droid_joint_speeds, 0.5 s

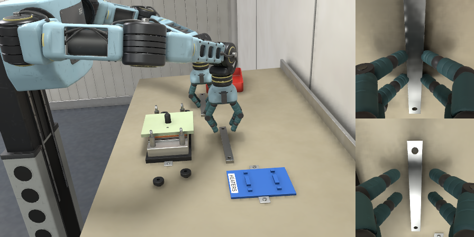R joints 87 12 -108 71 93 -71 58, 519 -35 45, -1 0 -100, 100 2 -1, 37, tips 18 -26 131, 19 26 131, -19 27 131, -19 -26 131. L joints 63 52 -83 99 -109 79 48, 462 228 14, 0 -1 -100, 100 0 0, 16, tips 19 16 130, 19 -16 130, -19 -16 130, -19 16 130. Torso joints 778. Base. Camera 459 -1001 530, -7 90 -42, 99 4 -9

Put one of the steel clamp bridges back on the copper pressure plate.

[0.00, 0.01, 0.00, 0.01, 0.00, 0.00, 0.01, 0.67, 0.000, 0.000, 0.000, 0.000, 0.000, 0.000, 0.000, 0.000, 0.000, 0.000, 0.000, 0.000, 0.05, 0.03, 0.03, 0.06, 0.04, 0.07, 0.02, 0.99, 0.000, 0.000, 0.000, 0.000, 0.000, 0.000, 0.000, 0.000, 0.000, 0.000, 0.000, 0.000, 0.000, 0.000, 0.000, 0.000]
